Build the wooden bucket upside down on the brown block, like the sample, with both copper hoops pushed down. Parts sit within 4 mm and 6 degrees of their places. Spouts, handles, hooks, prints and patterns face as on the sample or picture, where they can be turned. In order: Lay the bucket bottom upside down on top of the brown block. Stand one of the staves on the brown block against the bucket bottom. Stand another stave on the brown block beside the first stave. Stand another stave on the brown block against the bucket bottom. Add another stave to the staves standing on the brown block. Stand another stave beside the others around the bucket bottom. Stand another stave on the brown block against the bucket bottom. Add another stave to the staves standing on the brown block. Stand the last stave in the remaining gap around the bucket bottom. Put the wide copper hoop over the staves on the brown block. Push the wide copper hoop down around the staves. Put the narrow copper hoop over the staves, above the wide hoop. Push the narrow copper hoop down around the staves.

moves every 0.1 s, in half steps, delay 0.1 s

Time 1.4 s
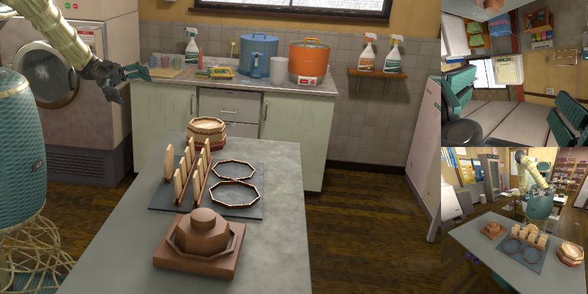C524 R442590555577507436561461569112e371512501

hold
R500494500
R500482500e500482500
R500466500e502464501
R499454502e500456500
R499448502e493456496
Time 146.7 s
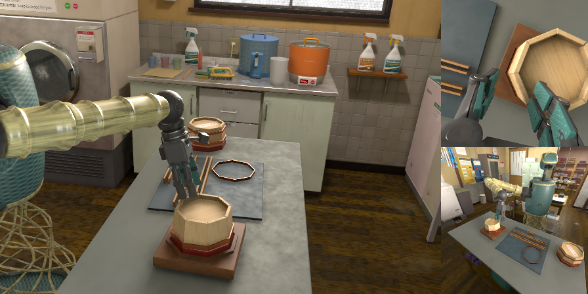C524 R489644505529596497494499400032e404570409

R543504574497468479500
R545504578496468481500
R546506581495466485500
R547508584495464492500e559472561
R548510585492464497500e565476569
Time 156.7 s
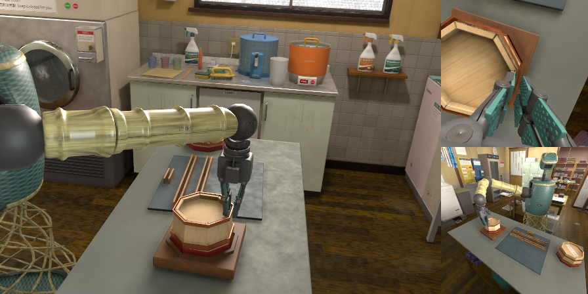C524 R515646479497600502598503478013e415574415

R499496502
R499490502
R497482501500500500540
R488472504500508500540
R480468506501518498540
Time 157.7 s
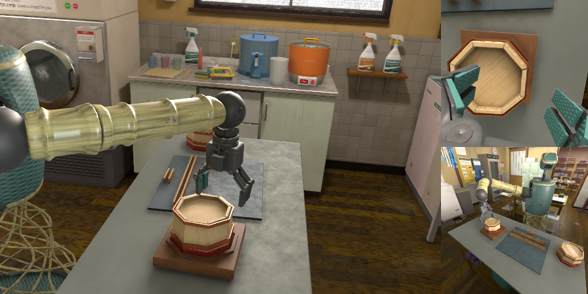C524 R507638481500600505587502451112e408575409

R473498509503536499500
R474498507501536498500
R474500507502536497500
R471500508502534497500
R472500506501534498500
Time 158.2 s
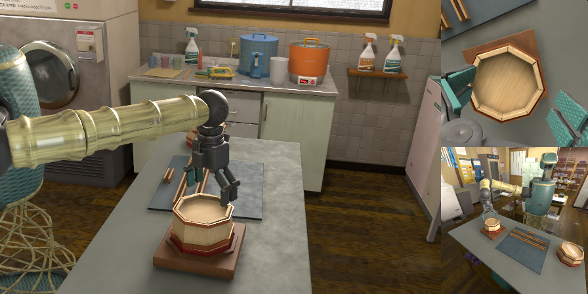C524 R501638483504600506567502426112e403577406

R474502507501536498500
R473502509502536497500
R471502508502536497500
R472502506502534497500e484522488
R474504507501534498500e487524487
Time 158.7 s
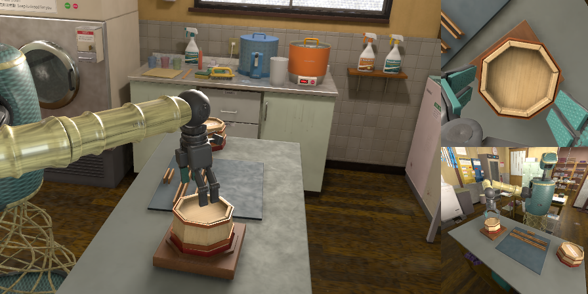C524 R492639485510599505535501406112e397582401

R474506507501536498500e489516491
R474504507499536497500
R472506506499536497500
R472508506499536497500
R472510506499534497500
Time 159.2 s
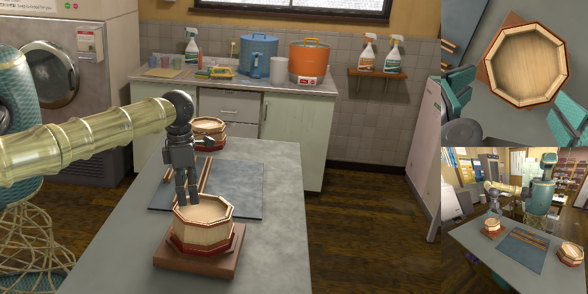C524 R485641486514599501501501400112e394586399

R474516507499530497500
R477520507499524497500
R485520505500514500500
R493518503500506500500
R499510502
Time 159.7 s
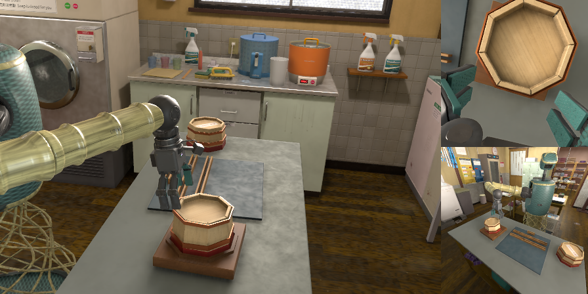C524 R479646488515599497479500402112e393588398

hold
hold
R500512500
R503524499
R500526500
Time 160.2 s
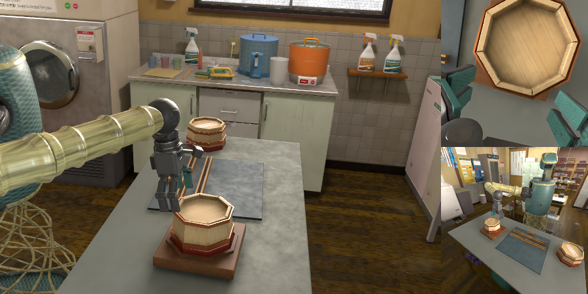C524 R480648487516599497479500402112e393589398

R499524502
R499522502
R499522502
R499522502
R499524502
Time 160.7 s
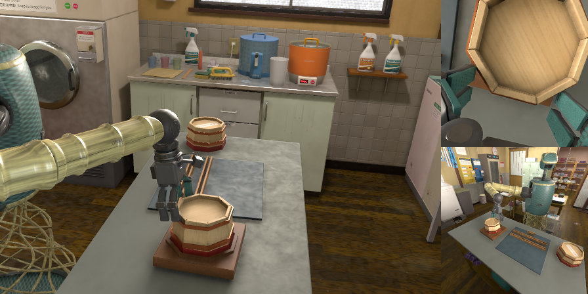C524 R480654487516599497479500402112e393590398

R500516500
hold
hold
R500500500
R500490500
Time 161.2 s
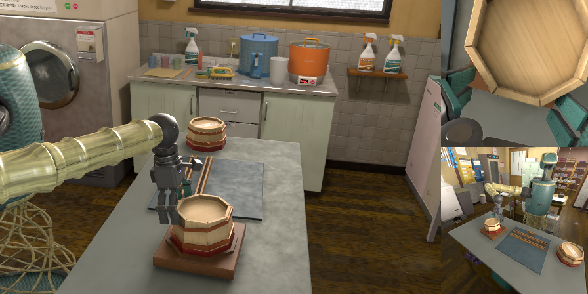C524 R479656488517599497479501402112e393591397

R500466500
R503444499501500503500
R527438495502500508500e517466515
R556444490502500515500e537442531
R581464484502500523500e555430544
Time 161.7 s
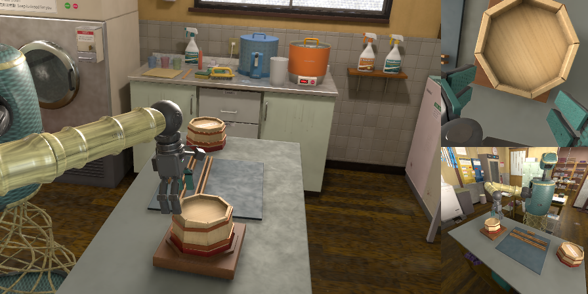C524 R482646487514599498479501402112e394587399

R592480482506500525500
R594496481506500525500
R593504480504500524500
R576516484503500518500e566480553
R554526489503500511500
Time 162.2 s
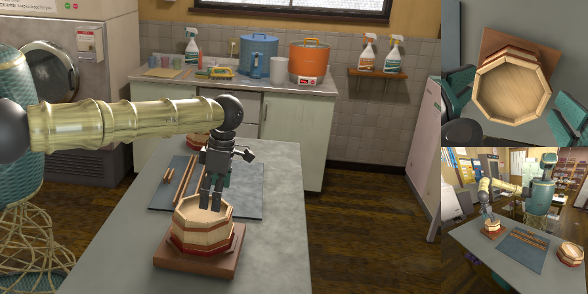C524 R506642482490599502479500402112e413570415

R526526493
R508518498500500500500
hold
R497502501
hold
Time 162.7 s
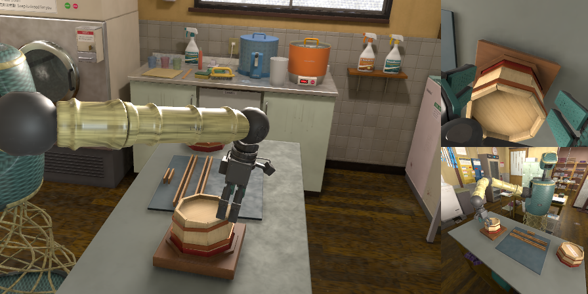C524 R514647480484599504479500402112e420570420

hold
R499512502
R496526502
R497532501
R498528499
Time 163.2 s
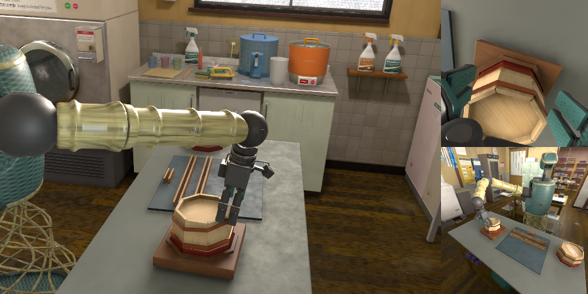C524 R513651480484599503479500402112e420571420

R499524502
R499520502
R498518499
hold
R497506501
